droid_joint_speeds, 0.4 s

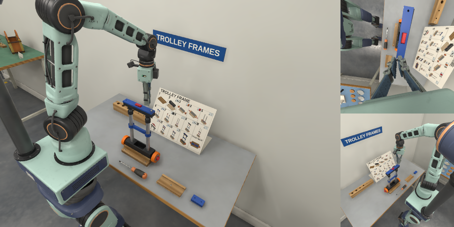R joints 67 6 61 117 -7 60 -118, 397 -68 420, 0 -1 -100, 91 42 -1, 8. Torso joints 436. Base. Camera -261 -598 974, 69 41 -60, 55 -83 6

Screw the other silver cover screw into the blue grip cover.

[-0.29, 0.26, 0.48, -0.05, -0.32, 0.04, -0.72, 1.00, 0.001, 0.000, 0.000, 0.000]
